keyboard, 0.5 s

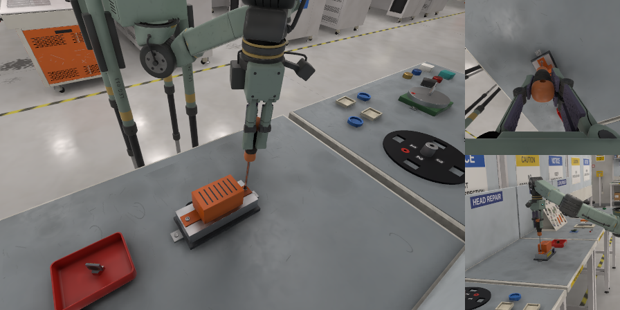R 50 280 371, 0 100 0, 10 0 -100, 31. Base. Camera 499, 3 67 74, 100 -4 0

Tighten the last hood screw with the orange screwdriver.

> a3 e63 x31
